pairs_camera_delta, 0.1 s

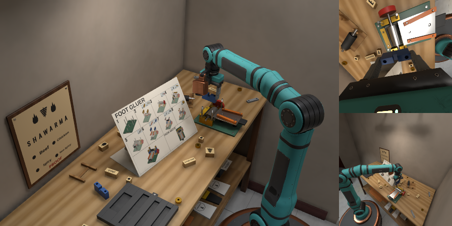R 200 -94 1743, -2 81 59, 81 36 -47, 76. Base. Camera 1110, 2 -81 -58

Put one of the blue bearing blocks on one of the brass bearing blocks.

position x=-12 y=+26 z=-18 rotation rx=-0.2 ry=-3.5 rz=-2.6 grip=-12 | base forward=+0 left=+0 turn_left=+0.0
